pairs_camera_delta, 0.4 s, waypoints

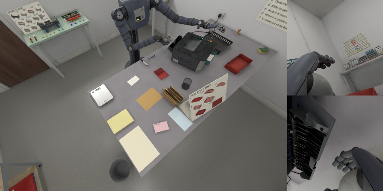R 310 -676 1447, 79 -56 27, 4 48 87, 52, tips 15 13 125, 21 80 125, 4 81 125, -12 81 122, -27 83 109. L 766 -633 1244, 53 84 16, -45 11 89, 96, tips 15 13 123, 21 -106 124, 4 -106 126, -12 -107 122, -28 -104 102. Base. Camera 1084, -4 -49 -87

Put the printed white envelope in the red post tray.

R: position x=+0 y=+0 z=+0 | L: position x=-113 y=-97 z=+17 rotation rx=+0.5 ry=+1.2 rz=-1.1 thumb thumb_x=+0 thumb_y=+0 thumb_z=+0 index index_x=+0 index_y=+0 index_z=-1 middle middle_x=+0 middle_y=+0 middle_z=+0 little little_x=+0 little_y=+0 little_z=+0 | base forward=+0 left=+0 turn_left=+0.0
